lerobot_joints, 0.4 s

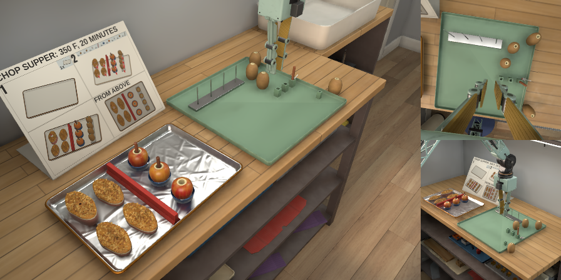R joints 5 39 100 1 42 -7, 811 -69 145, 0 1 -100, 2 -100 -1, 24. Torso joints 158. Camera 211 810 728, 54 -53 -65, -71 -71 -1
{"j1.pos": 5.4, "j2.pos": 38.5, "j3.pos": 99.9, "j4.pos": 1.2, "j5.pos": 41.8, "j6.pos": -7.4, "grip.pos": 13, "t1.pos": 157.7}

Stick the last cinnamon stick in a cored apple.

{"j1.pos": 12.0, "j2.pos": 39.9, "j3.pos": 97.8, "j4.pos": -0.4, "j5.pos": 42.1, "j6.pos": -12.4, "grip.pos": 13, "t1.pos": 157.7}
